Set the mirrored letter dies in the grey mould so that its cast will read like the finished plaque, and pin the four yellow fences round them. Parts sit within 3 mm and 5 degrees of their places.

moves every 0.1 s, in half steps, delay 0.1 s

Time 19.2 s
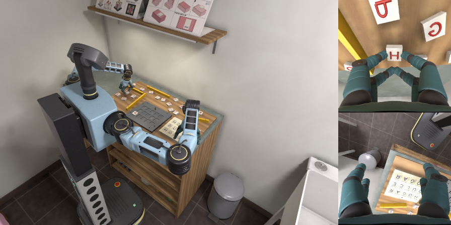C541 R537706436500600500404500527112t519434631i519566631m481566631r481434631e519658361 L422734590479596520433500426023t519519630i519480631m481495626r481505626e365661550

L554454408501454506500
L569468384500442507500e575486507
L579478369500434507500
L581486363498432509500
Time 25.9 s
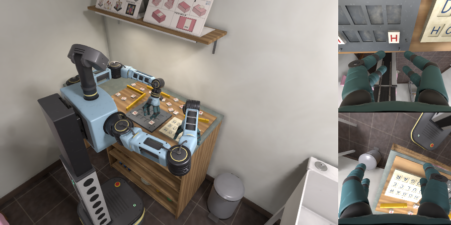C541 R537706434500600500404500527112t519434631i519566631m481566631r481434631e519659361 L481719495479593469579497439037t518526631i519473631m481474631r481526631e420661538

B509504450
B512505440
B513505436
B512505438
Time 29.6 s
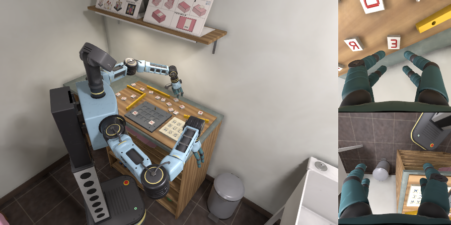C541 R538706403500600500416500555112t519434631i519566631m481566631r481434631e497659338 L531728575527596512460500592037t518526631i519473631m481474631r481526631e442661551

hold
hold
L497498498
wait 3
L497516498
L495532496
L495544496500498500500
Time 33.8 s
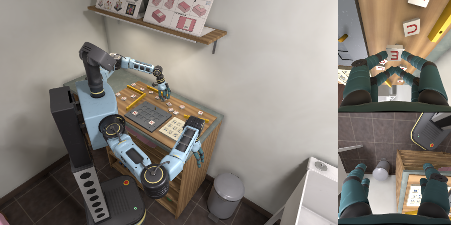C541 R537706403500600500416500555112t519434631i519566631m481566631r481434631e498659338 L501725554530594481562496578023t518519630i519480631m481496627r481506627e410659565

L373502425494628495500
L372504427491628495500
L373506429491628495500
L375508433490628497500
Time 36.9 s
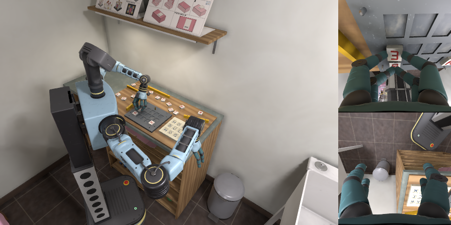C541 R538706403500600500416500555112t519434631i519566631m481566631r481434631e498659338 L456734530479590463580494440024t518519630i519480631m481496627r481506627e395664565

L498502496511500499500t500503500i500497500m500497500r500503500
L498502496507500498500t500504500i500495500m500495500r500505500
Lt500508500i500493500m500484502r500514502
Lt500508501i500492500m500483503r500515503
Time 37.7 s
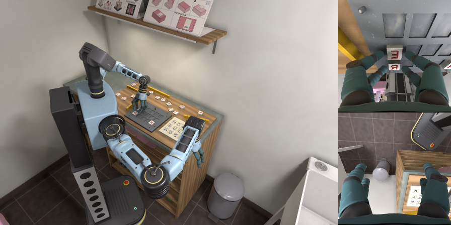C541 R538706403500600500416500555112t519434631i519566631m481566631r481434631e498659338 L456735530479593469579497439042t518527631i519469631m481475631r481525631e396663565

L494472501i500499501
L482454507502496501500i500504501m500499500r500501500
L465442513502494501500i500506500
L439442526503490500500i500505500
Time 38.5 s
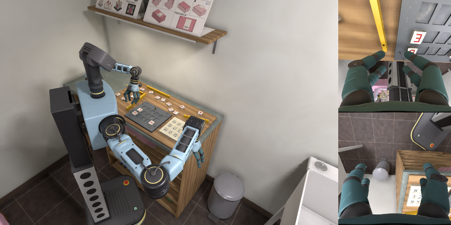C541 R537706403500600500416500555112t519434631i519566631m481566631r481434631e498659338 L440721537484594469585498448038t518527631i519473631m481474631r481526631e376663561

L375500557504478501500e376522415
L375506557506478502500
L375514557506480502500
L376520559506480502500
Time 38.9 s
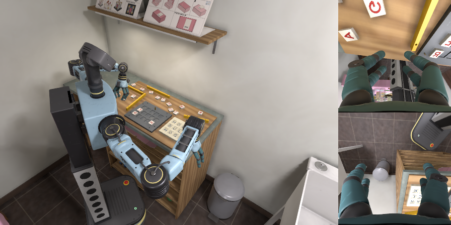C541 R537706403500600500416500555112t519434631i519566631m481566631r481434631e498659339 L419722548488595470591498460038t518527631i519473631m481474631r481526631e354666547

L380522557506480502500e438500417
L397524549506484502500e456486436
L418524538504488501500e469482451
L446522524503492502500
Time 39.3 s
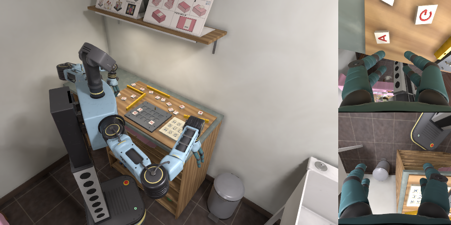C541 R537706403500600500416500555112t519434631i519566631m481566631r481434631e498659339 L399726558492595471596499471038t518527631i519473631m481474631r481526631e341665531

L470516512
L486512505502498501500
hold
hold
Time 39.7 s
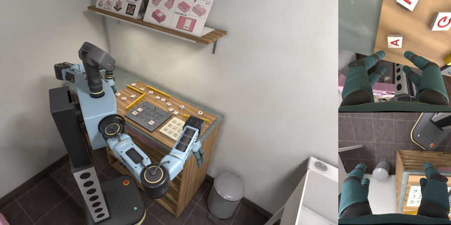C541 R537706403500600500416500555112t519434631i519566631m481566631r481434631e498659339 L395728560492596472596500473038t518527631i519473631m481474631r481526631e340664529

hold
L502514501t500501500i500499500m500498500r500502500
L503530502
L503544502
L500544503
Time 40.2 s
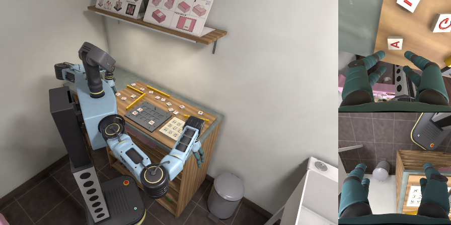C541 R537706403500600500416500555112t519434631i519566631m481566631r481434631e498659339 L395731560492596472596500473038t518527631i519473631m481473631r481527631e340664530

L499536502
L498524499
L498514499
hold
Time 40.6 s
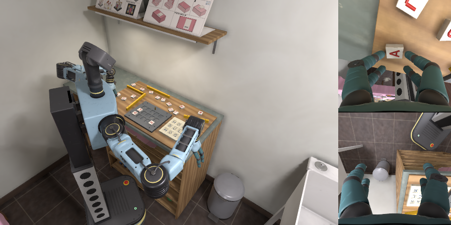C541 R537706403500600500416500555112t519434631i519566631m481566631r481434631e498659339 L396738560492596472596500473039t518528631i519472631m481472631r481528631e342664532

hold
hold
Lt500494500i500506500m500506500r500494500
Lt500496499i500504499m500504499r500496499
Lt500488497i500518495m500518495r500482495
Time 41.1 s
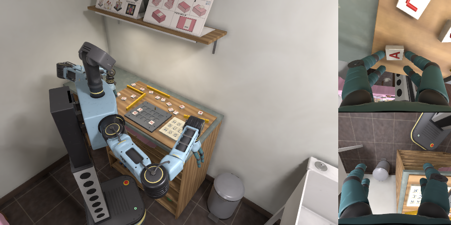C541 R537706403500600500416500555112t519434631i519566631m481566631r481434631e498659339 L396738560492596472596500473035t518525631i519474631m481474631r481526631e342664532

Lt500497500i500502500m500505500r500495500
Lt500501501i500499501m500503501r500497501
Lm500500502r500500502
Lt500495498i500507498m500504499r500496499
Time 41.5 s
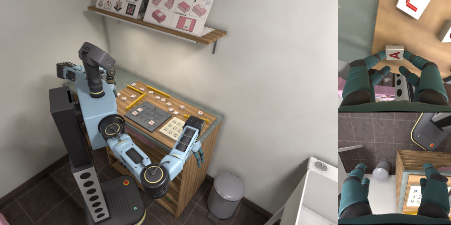C541 R537706403500600500416500555112t519434631i519566631m481566631r481434631e498659339 L396738560492596472596500473032t518524631i519476631m481482630r481518630e342664532

Lt500484494i500524491m500521491r500479491
Lt500474489i500538481m500533481r500467481
Lt500473487i500541477m500533479r500468479
L498496499t501472488i500542476m500524484r500476484
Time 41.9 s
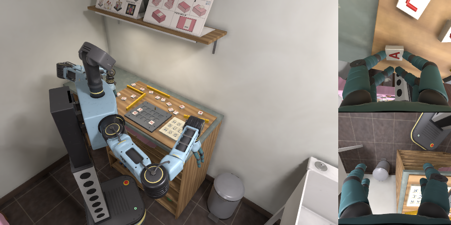C541 R537706403500600500416500555112t519434631i519566631m481566631r481434631e498659339 L396738560492596472596500473028t518521630i519477631m481495626r481505626e342664532

L501484498500502500500e495508494
L505466496500506500500e495506494
L520448487498518499500t500473488
L540436478497534500500
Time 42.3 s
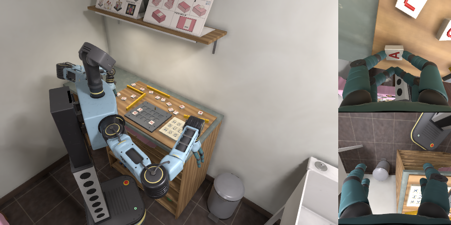C541 R537706403500600500416500555112t519434631i519566631m481566631r481434631e498659339 L396736560491596472596500472027t519521630i519477631m481495626r481505626e341665531

L569440463494560501500
L592452450492582501500
L608468439492598501500e585502599
L613480433490604503500
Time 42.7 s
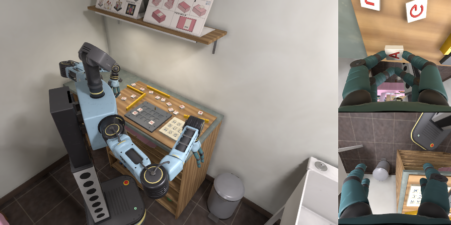C541 R537706403500600500416500555112t519434631i519566631m481566631r481434631e498659339 L406726555483595474583499444027t519521630i519477631m481495626r481505626e346663539

L612488427490606503500
L611494422491606505500
L609502417491606505500
L610508413492608507500
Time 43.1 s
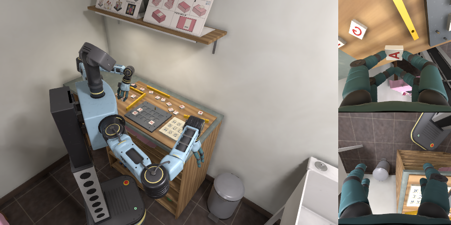C541 R538706403500600500416500555112t519434631i519566631m481566631r481434631e498659339 L425723544467593485534497406027t519521630i519477631m481495626r481505626e368663557

L611514409494606508500e709500540
L609518405497604508500e713500513
L598522412498592506500
L580522423499574504500
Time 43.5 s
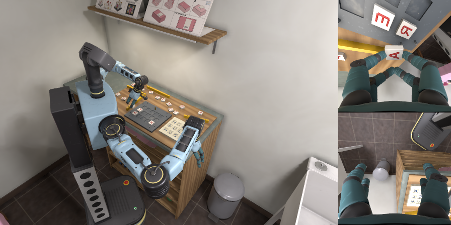C541 R538706403500600500416500555112t519434631i519566631m481566631r481434631e498659338 L444725529458591507472494404027t519521630i519477631m481495626r481505626e403663565

L552520446498550503500
L528516471497528500500
L510512490
hold
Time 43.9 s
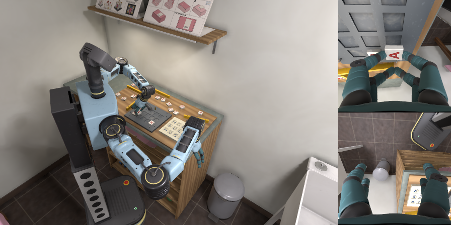C541 R538706403500600500416500555112t519434631i519566631m481566631r481434631e498659338 L456728519460589521440492420027t519521630i519477631m481495626r481505626e424665561

Lt500474488i501542475
hold
hold
hold
Li501542475
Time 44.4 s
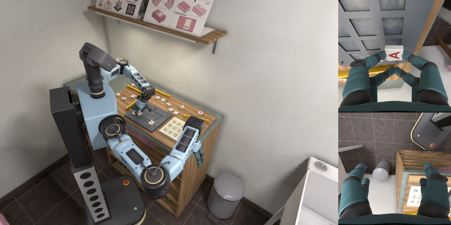C541 R538706403500600500416500555112t519434631i519566631m481566631r481434631e498659338 L456729518461590521439492421027t519521630i519477631m481495626r481505626e425665561

Li501542475
Li501542475
Li501542475
Li502542475
Li502542475
Li502542475
L497502500i502542475
L496508502i502542475
L494516501502502501500i502542475
L494520501i502542475
L497522500i502542475
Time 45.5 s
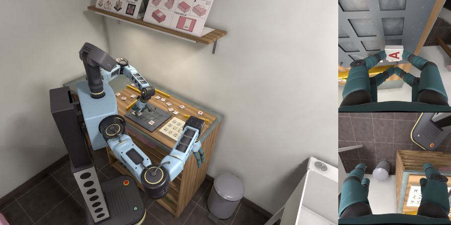C541 R538706403500600500416500555112t519434631i519566631m481566631r481434631e498659338 L456730519461590521439492421027t519521630i519477631m481495626r481505626e425666561

L497518500i502542475
L499512502t499474489i502542475
L500506500i502542475
L504502501i502542475
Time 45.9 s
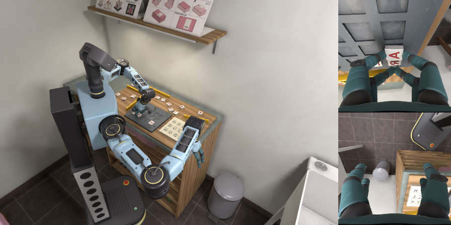C541 R538706403500600500416500555112t519434631i519566631m481566631r481434631e498659338 L456734519461589522439492422027t519521630i519477631m481495626r481505626e426667560

Li502542475
Li502542475
Li502542475
Li502542475
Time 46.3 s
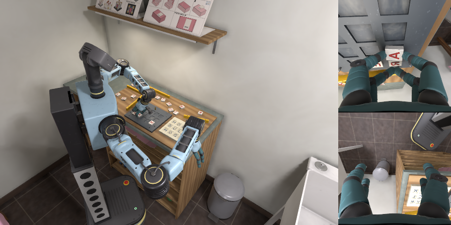C541 R538706403500600500416500555112t519434631i519566631m481566631r481434631e498659338 L457734519461589522438492422027t518521630i519478631m481495626r481505626e426667560

Li502542475
Lt501480493i502533484m500519489r500482489
L497502498502500497500t500493498i501512496m500507497r500493497
L497502498505500494500t500501500i500499500m500499500r500501500
L494502498505500491500t500503500i500497500m500497500r500503500
L494502501502500491500t500504500i500495500m500495500r500505500
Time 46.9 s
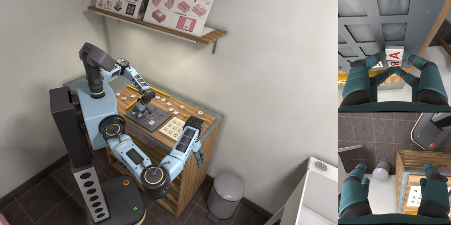C541 R538706403500600500416500555112t519434631i519566631m481566631r481434631e498659338 L457734518462590523438494421029t518522630i519477631m481494627r481506626e426667560

L494502501500500493500t500507500i500493500m500485503r500515503
Lt500507500i500492500m500483504r500516504
Lt501502501m500485504r500515504
Li500494500m500490502r500510502
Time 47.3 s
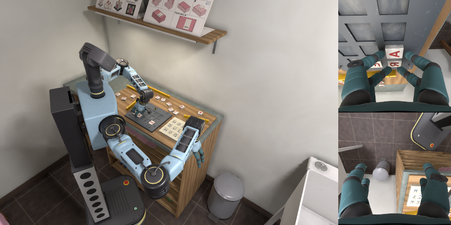C541 R538706403500600500416500555112t519434631i519566631m481566631r481434631e498659338 L456734518467591524438498421041t518529630i519471631m481483629r481517628e425667561

Lm500494501r500506501
L497498500t500499500i500502501r500504501
L499486502i500505501
L503470502i500505500
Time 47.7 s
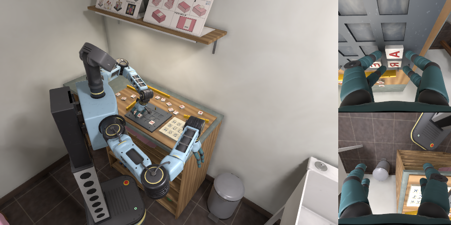C541 R538706403500600500416500555112t519434631i519566631m481566631r481434631e498659338 L456735518467591524438498421046t519528631i519467631m481473631r481527631e425667561

L522454507498500499500
L547446511
L584452522498502496500i500501500
L613464527496502495500
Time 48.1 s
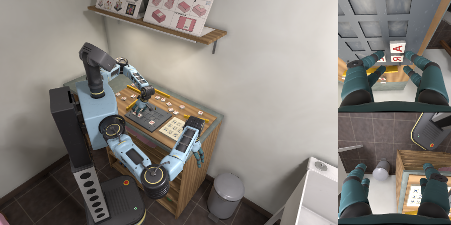C541 R537706403500600500416500555112t519434631i519566631m481566631r481434631e498659338 L460728520467592523438498421041t519528631i519471631m481473631r481528631e425664561

L634480533496502492500e562484469
L644492536496502492500
L647502538497502490500
L647506538497502490500
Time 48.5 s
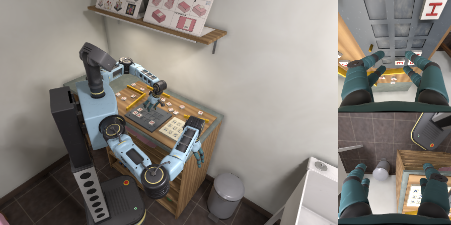C541 R538706403500600500416500555112t519434631i519566631m481566631r481434631e498659338 L485723525470593521437497422040t519528631i519472631m481473631r481528631e439662554

L646512537499502489500
L643514534499502489500
L625518531497504490500
L603518527499504492500
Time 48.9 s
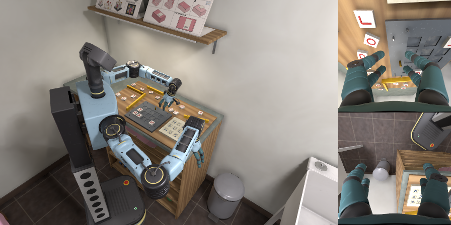C541 R538706403500600500416500555112t519434631i519566631m481566631r481434631e498659338 L507725531473594519437498422040t519528631i519472631m481473631r481528631e450663544

L567516519500502493500
L534512511
L511508506
L502504504
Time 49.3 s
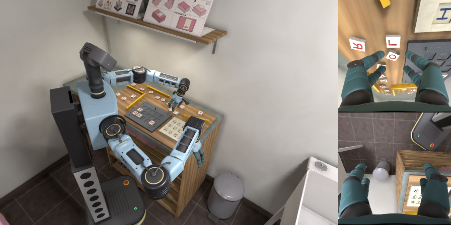C541 R538706403500600500416500555112t519434631i519566631m481566631r481434631e497659338 L522728534476595518436498423040t519528631i519472631m481473631r481528631e459665533

hold
hold
hold
L497514498
L495530496500500497500
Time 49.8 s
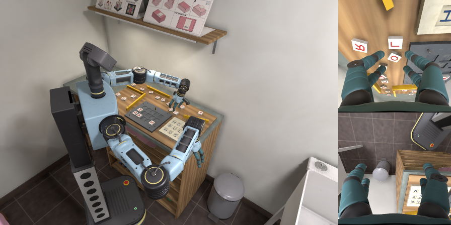C541 R538706403500600500416500555112t519434631i519566631m481566631r481434631e497659338 L523728534477596518436499423040t519528631i519472631m481473631r481528631e459666532

L495542496
L496544499
L497536500
L497524500
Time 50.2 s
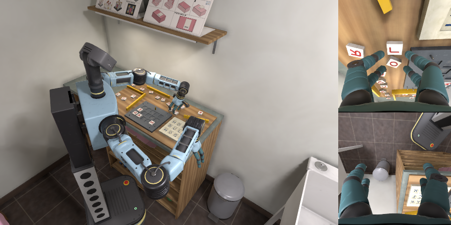C541 R538706403500600500416500555112t519434631i519566631m481566631r481434631e497659338 L523735534478596518436500423040t519528631i519472631m481473631r481528631e459668532

L496512502
L494504501
hold
hold
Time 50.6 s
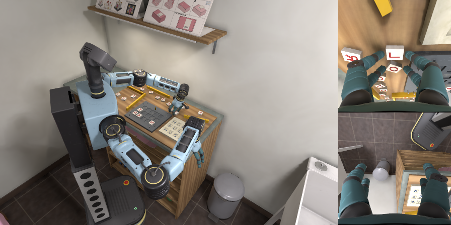C541 R538706403500600500416500555112t519434631i519566631m481566631r481434631e497659338 L523738534478596518436500423040t519528631i519472631m481473631r481528631e459670531

hold
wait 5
Lt500488500i500512500m500511500r500488500
Lt500496499i500506499m500506499r500494499
Lt500487496i500520494m500520494r500480494
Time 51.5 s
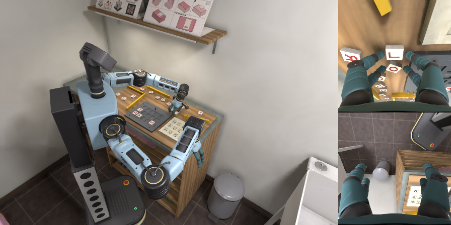C541 R538706403500600500416500555112t519434631i519566631m481566631r481434631e498659338 L522738534478596518436500423032t519523631i519476631m481476631r481524631e459670531

Lt500500499i500500499m500504501r500494500
Lt500501500i500499500m500502501r500497501
Lt500496499i500508498m500501500r500498500
Lt500484495i500526491m500519491r500482491
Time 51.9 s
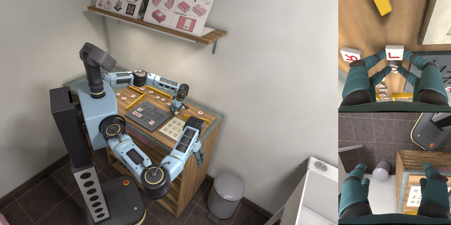C541 R538706403500600500416500555112t519434631i519566631m481566631r481434631e498659338 L522738534478596518436500423032t519524631i519476631m481485630r481514630e459670531

Lt500474489i500539480m500532480r500468480
L496492502500498500500t500472487i500540477m500531479r500469479
L494482501t500472487i500541476m500525483r500475483
L491468498500490500500m500524484
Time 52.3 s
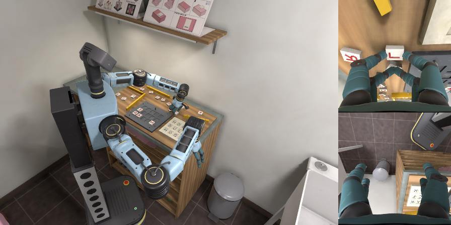C541 R538706403500600500416500555112t519434631i519566631m481566631r481434631e498659338 L522737534478596518437500423027t519522630i519478631m481495625r481505626e459670532

L482456494502476501500
L469452488503454500500
L452456483504426501500
L440468479505404504500
